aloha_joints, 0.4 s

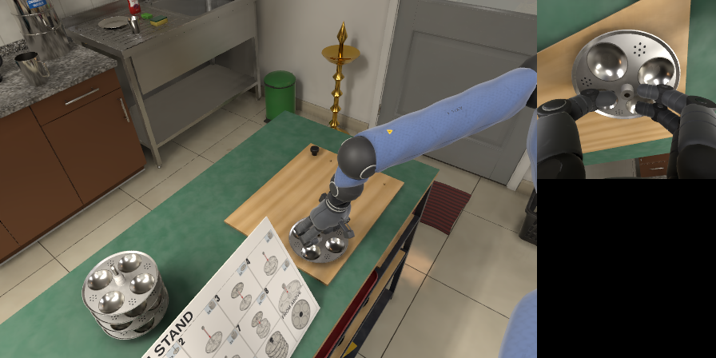R joints 119 49 -118 130 -70 -5 87, 668 -245 41, 29 1 -96, 14 99 6, 28, tips 0 -27 159, 15 24 160, -15 24 160. Torso joints 570. Base. Camera 175 240 894, 62 -40 -68, -58 -81 -4
[2.084, 0.848, -2.054, 2.262, -1.224, -0.083, 1.511, 0.19, 0.000, -0.027, 0.159, 0.015, 0.024, 0.160, -0.015, 0.024, 0.160, 0.570, 0.000, 0.000, 0.000]

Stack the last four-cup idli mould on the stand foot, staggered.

[2.068, 0.848, -2.057, 2.263, -1.216, -0.104, 1.510, 0.19, 0.000, -0.027, 0.159, 0.015, 0.024, 0.159, -0.015, 0.024, 0.160, 0.570, 0.000, 0.000, 0.000]
